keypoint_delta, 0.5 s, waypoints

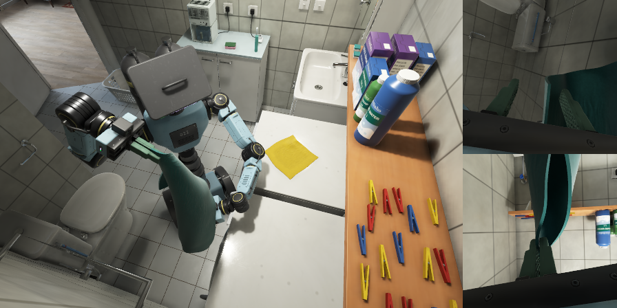R -193 449 325, 85 38 -37, 33 18 93, 3. L -186 997 389, -95 28 -17, 18 0 -98, 65. Camera 1975, -2 81 59, 100 3 0

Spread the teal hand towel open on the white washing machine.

R500499501502500502499499494 L492500500493500539507500461
